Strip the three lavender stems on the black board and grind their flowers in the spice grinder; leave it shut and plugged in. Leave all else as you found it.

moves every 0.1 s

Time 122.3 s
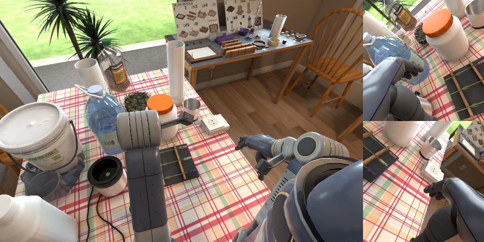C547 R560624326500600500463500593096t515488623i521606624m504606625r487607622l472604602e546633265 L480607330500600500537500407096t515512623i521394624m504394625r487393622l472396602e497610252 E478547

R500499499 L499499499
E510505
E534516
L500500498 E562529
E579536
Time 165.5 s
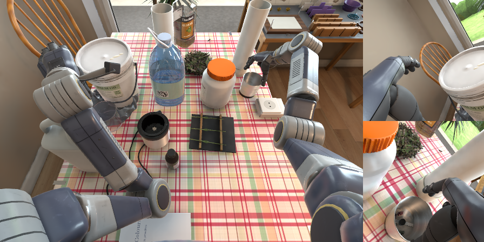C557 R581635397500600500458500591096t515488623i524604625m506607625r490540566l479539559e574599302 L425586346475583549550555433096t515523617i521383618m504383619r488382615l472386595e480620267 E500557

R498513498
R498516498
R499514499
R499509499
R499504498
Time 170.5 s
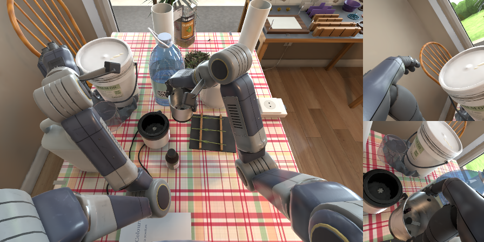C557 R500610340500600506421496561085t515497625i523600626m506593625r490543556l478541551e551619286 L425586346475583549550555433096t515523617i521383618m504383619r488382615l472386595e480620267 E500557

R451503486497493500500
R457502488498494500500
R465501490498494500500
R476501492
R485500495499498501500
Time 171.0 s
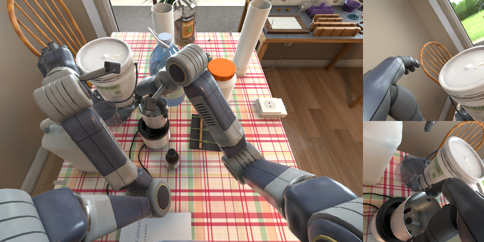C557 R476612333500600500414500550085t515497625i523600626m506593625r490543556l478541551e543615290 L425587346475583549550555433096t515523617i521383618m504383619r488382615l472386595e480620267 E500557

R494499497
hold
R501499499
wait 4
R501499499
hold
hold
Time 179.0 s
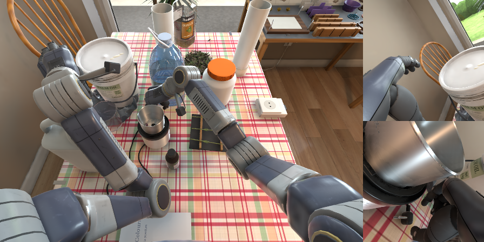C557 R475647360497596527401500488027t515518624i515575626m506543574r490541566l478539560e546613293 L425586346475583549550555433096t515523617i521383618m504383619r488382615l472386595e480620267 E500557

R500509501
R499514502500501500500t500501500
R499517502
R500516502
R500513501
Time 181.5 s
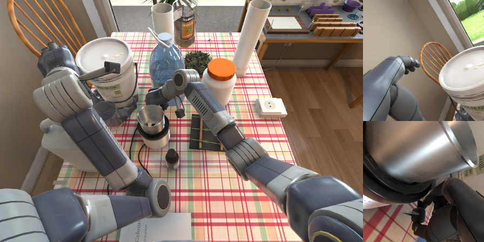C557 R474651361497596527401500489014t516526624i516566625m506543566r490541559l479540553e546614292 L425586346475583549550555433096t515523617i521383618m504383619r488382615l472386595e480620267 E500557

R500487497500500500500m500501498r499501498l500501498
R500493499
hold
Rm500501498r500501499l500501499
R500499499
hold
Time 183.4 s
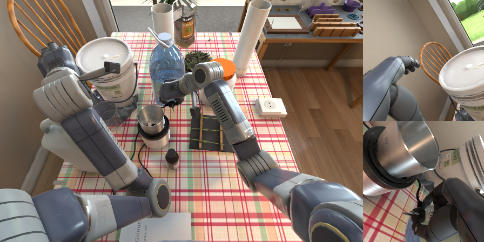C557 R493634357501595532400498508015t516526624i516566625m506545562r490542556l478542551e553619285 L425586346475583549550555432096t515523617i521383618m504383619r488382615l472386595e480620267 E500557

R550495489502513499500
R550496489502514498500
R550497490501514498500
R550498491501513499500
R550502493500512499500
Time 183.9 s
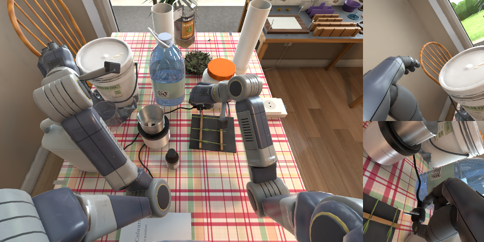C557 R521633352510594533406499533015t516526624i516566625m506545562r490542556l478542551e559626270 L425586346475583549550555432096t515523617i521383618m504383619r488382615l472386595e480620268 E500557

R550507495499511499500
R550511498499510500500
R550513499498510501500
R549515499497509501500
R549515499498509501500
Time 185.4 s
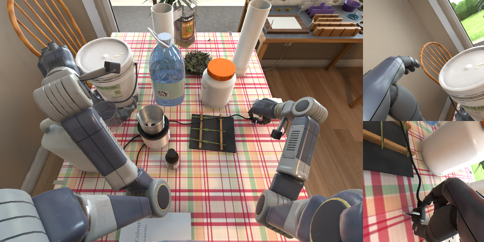C557 R579655352517597518428500569015t515526624i516566625m506545562r490542556l478542551e564629261 L425586346475583549550555433096t515523617i521383618m504383619r488382615l472386595e480620268 E500557

R490509500
R494505499t500511497i501487496
Rt500504499i500495499
Rt500499500i500501500
Rt500498500i501502500
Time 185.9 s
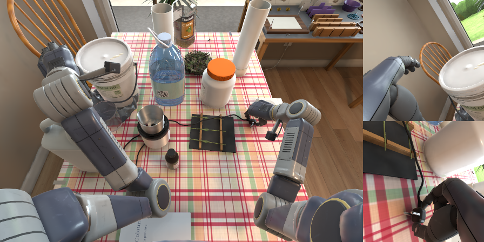C557 R577657352517597518428500569018t515524624i515568625m506545562r490542556l478542551e562629259 L425586346475583549550555433096t515523617i521383618m504383619r488382615l472386595e480620268 E500557

Rt500497500i501503500
Rt500497500i500504500
Rt500496500i499506500m500499505r500500503l500498504
Rt500498500i499504500m500498507r500499504l500499503
Rm500499508r500500505l501498506
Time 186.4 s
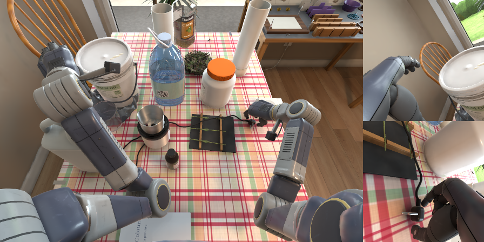C557 R577657352517597518428500569024t515520624i515574625m506543568r490542559l478540554e562629259 L425586346475583549550555433096t515523617i521383618m504383619r488382615l472386595e480620268 E500557

Rm500500506r500500504l501500503
R499499499m500500505r500500503l500500503
R499495499r500500502l500500502
R498490498r500500502
R497482497
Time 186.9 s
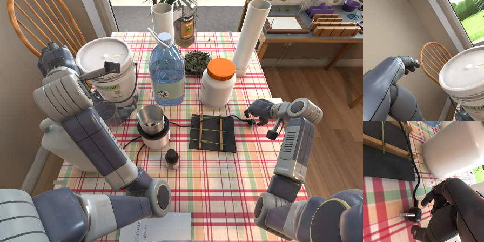C557 R576654351517597518428500569024t515520624i515574625m506543574r490542564l478540558e563629259 L425586346475583549550555433096t515523617i521383618m504383619r488382615l472386595e480620268 E500557

R497478496r500499501l501500501
R497481496r500499501
R498487497
R499493498r500499501
hold
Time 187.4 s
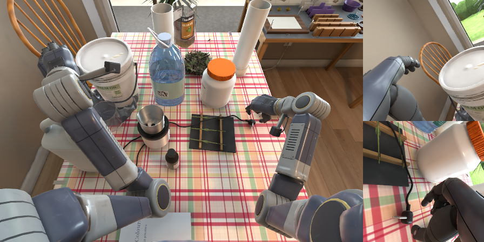C557 R576647350517597518428500569024t515520624i515574625m506543574r490541565l479540559e563629261 L425586346475583549550555433096t515523617i521383618m504383619r488382615l472386595e480620268 E500557

hold
L500502500499499499500i500501500r500501501
L500505502498497498500
L501513507496494497500
L501522511494491496500
L499531513493489494500
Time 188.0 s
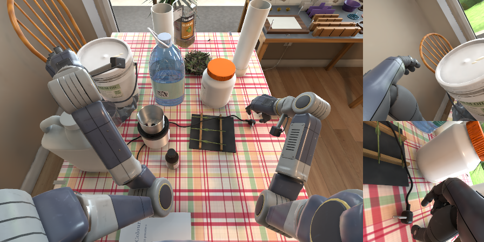C557 R576647350517597518428500569024t515520624i515574625m506543574r490540566l479540559e563629261 L426593349475587541558548434096t515523617i521384618m504383619r488383616l472386595e482619268 E500557

L497539512492487493500
L496544508491486493500e505497499
L495546503491486493500e504497500
L495546501492486493500e502498502
L494545501492486493500
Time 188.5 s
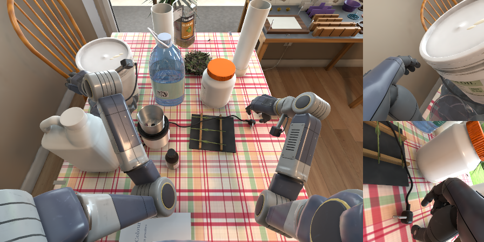C557 R576647350517597518428500569024t515520624i515574625m506543574r490540566l479540559e563629261 L424617352479596520579529446096t515523617i521384618m504383619r488383616l472386595e483618268 E500557

L494540501492488494500
L495534501493490495500
L497523501496493496500
L498513500498496498500
L499506499499498499500
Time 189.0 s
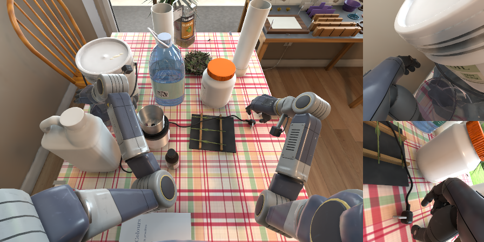C557 R576647350517597518428500569024t515520624i515574625m506543574r490540566l479540559e563629261 L422633353485599507589517458096t515523617i521384618m504383619r488383616l472386595e483617271 E500557

hold
hold
L500505500
L500512501
L500520503
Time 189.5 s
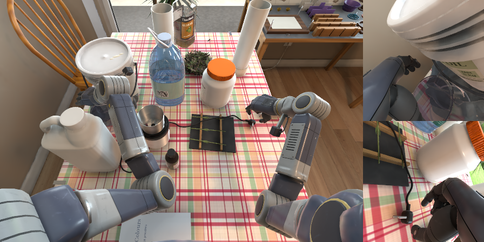C557 R576647350517597518428500569024t515520624i515574625m506543574r490540566l479540559e563629261 L422637353486599507590516459096t515523617i521384618m504383619r488383616l472386595e482618270 E500557

L500524504
L500520502
L500513501
hold
hold
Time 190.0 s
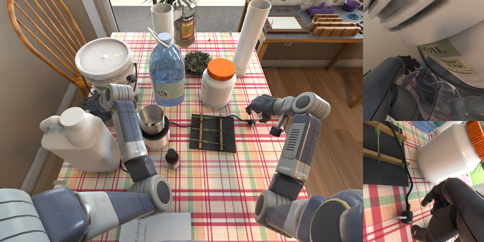C557 R576647350517597518428500569024t515520624i515574625m506543574r490540566l479540559e563629261 L422646355486599507590516459096t515523617i521384618m504383619r488383616l472386595e480620268 E500557

hold
Lt500495503i500504503m500505503r500506503l500505504
L500500499
Li500505503m500505503r500505503l500505504
Lt500498501i500506504m500505503r500504503l500506504
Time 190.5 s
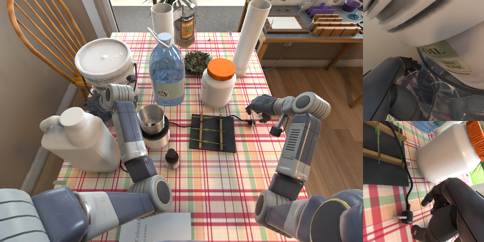C557 R576647350517597518428500569024t515520624i515574625m506543574r490540566l479540559e563629261 L422646355486599507590516459096t515519620i521388621m504388622r488388619l472391599e480620268 E500557

Lt500495503i500506503m500505503r500504503l500507505
Lt500495503i500506503m500505503r500505502
Lt500495502i500505502m500505501r500507501
Lt500500499i500499500m500505500l500504502
L499500499m500505500r500505500l500504502
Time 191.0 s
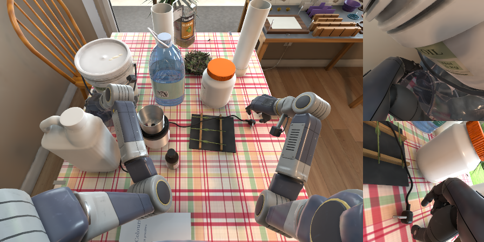C557 R576647350517597518428500569024t515520624i515574625m506543574r490540566l479540559e563629261 L422646355485599507590516459096t515515622i521393624m504395625r488396622l472399604e480620268 E500557

Lm500505500r500505500l500505502
Lm500506500r500505500l499500500
Lt500496501i500504501m500501500r500501500l500497499
Lt499486504i500509503m500501501r500501500l500495498
Lt499478505i500512504m500504501r500502500l500497499
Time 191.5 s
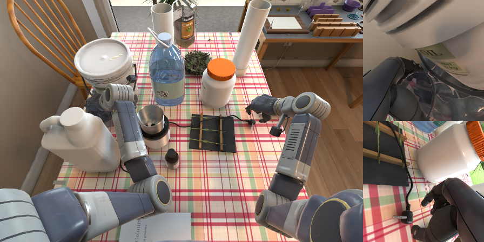C557 R576647350517597518428500569024t515520624i515574625m506543574r490540566l479540559e563629261 L422646355485599507590516459096t516514621i521396625m504398625r488400621l472401605e480620268 E500557

Lt499479504i500510503m500507501r500504501l500501500
Lt499479504i499511503m500510500r500505501l500501500
Li499512503l500498499
Lr501505501l500492496
Lm501508500
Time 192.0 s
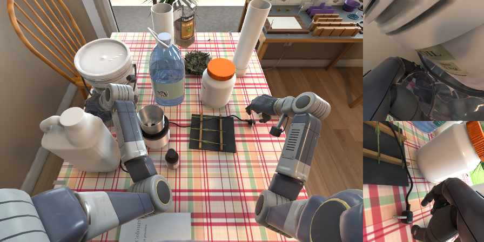C557 R576647350517597518428500569024t515520624i515574625m506543574r490540566l479540559e563629261 L422646355486599507590516459096t516513622i522398625m503399625r487400622l472400604e480620268 E500557

Ll500497499
hold
hold
hold
Lt498480503i498511503m501510501r501505501l500499499
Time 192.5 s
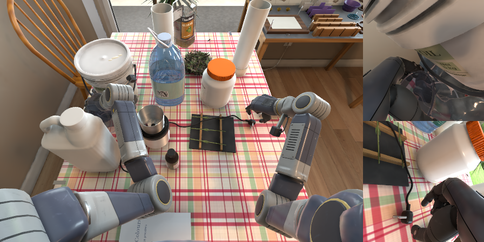C557 R576647350517597518428500569024t515520624i515574625m506543574r490540566l479540559e563629261 L422646355486599506590516459096t516511623i522397625m504398625r487399622l472396602e480620268 E500557

hold
hold
hold
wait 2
Lt497482502i498514503r502505501l500499500
hold
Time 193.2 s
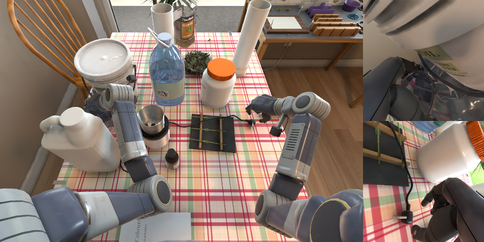C557 R576647350517597518428500569024t515520624i515574625m506543574r490540566l479540559e563629261 L422646355486599507590516459096t516511623i522395624m504398626r487398622l472394601e480620268 E500557

hold
Ll500502501
hold
hold
Lt497483502m501511500l500499499
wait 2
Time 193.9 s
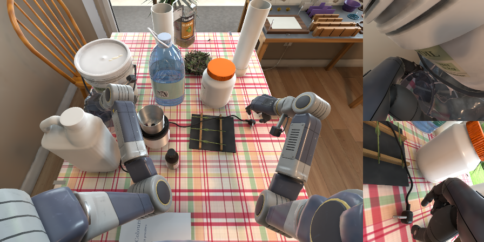C557 R576647350517597518428500569024t515520624i515574625m506543574r490540566l479540559e563629261 L422646355486599507590516459096t516511623i522395624m504398626r487398622l472395601e480620268 E500557

hold
hold
hold
hold
hold
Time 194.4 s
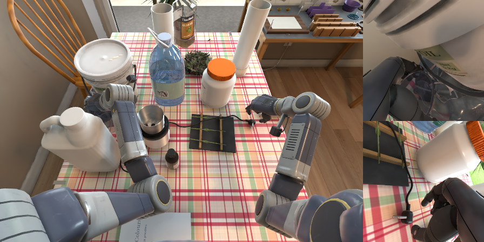C557 R576647350517597518428500569024t515520624i515574625m506543574r490540566l479540559e563629261 L422646355486599507590516459096t516511623i522395624m504398626r487398622l472395601e480620268 E500557

Lt497484502i496515503r502506501l500499500
hold
hold
Ll500502501
hold
hold
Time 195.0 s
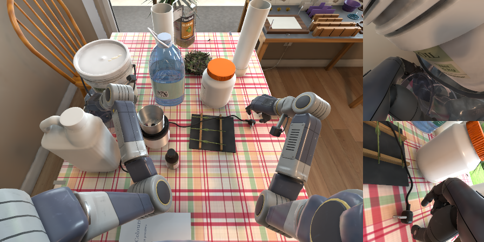C557 R576647350517597518428500569024t515520624i515574625m506543574r490540566l479540559e563629261 L422646355485599507590516459096t515510623i520398625m504400625r488399622l472395602e480620268 E500557

hold
Li499512502m501508500l500499499
hold
hold
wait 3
L499498499
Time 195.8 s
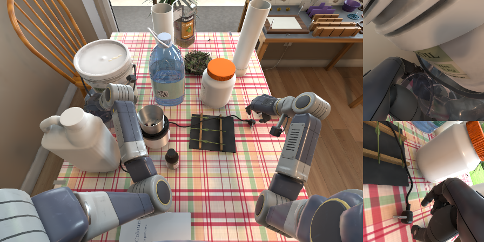C557 R576647350517597518428500569024t515520624i515574625m506543574r490540566l479540559e563629261 L422646355486599507590516459096t515510623i521398625m504400625r488399622l472394601e480620268 E500557

L499495498e504496502
L500491497
L500489497
L499489497
L499491498
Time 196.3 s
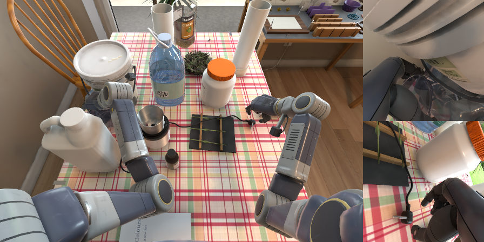C557 R576647350517597518428500569024t515520624i515574625m506543574r490540566l479540559e563629261 L422642353486599507590516459091t516508623i520404627m505401625r488400622l472394601e482619268 E500557

L500495498i500503501m500508501r500506501
Lt497481504i501505500m499513500r500507501
hold
Li501503499
Li500499499m500510500
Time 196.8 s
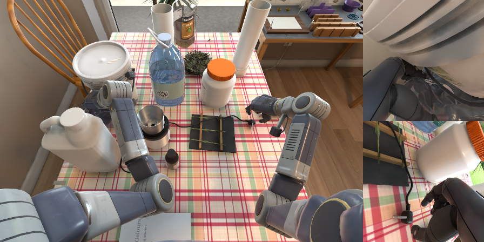C557 R576647350517597518428500569024t515520624i515574625m506543574r490540566l479540559e563629261 L422641353486599507590516459085t516507625i520411628m504404626r488401623l472394601e482618269 E500557

hold
Lm501512499
Lt498484503i500505500m501511500r501506501
hold
hold
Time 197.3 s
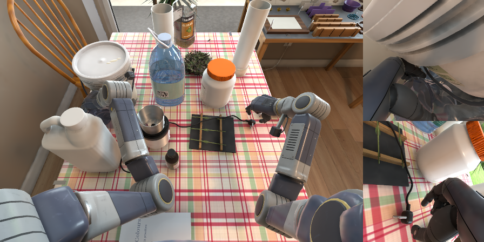C557 R576647350517597518428500569024t515520624i515574625m506543574r490540566l479540559e563629261 L422641353486599507590516459084t515507625i520411627m504404626r488400622l472394601e482618269 E500557

Li500503500m500511499
hold
hold
Lt499483503
hold
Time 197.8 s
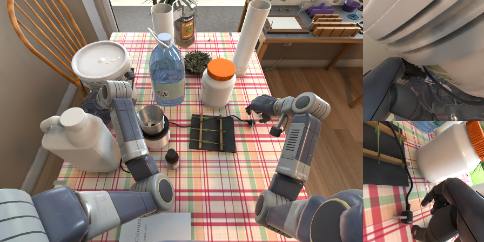C557 R576647350517597518428500569024t515520624i515574625m506543574r490540566l479540559e563629261 L422641353486599507590516459083t515506625i521412627m504404626r488400623l472394601e482618269 E500557

hold
hold
hold
hold
hold
Lr501507501
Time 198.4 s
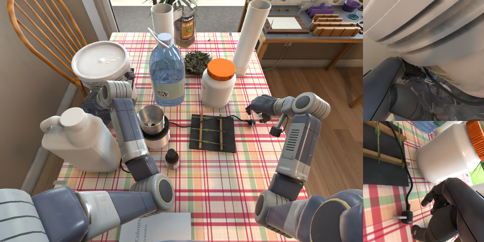C557 R576647350517597518428500569024t515520624i515574625m506543574r490540566l479540559e563629261 L422641353486599507590516459083t515506625i521412627m504404626r488400623l472394601e482618269 E500557

hold
Lm500511500
hold
Lr501506501
hold
hold
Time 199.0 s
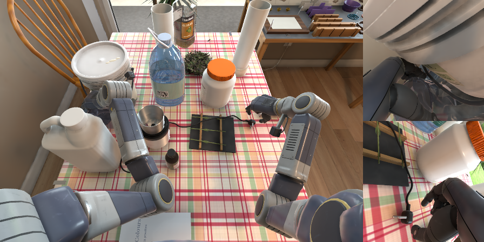C557 R576647350517597518428500569024t515520624i515574625m506543574r490540566l479540559e563629261 L422641353486599507590516459082t515505625i521412627m504404626r488400623l472394601e482618269 E500557

Lt499484502
hold
Lt499484502
Lt500483502
hold
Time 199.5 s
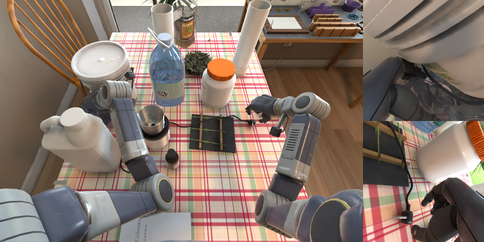C557 R576647350517597518428500569024t515520624i515574625m506543574r490540566l479540559e563629261 L422641353486599507590516459081t515505625i521413627m504404626r488401623l472394601e482618269 E500557

hold
hold
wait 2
Lt499483503r501505501
hold
hold
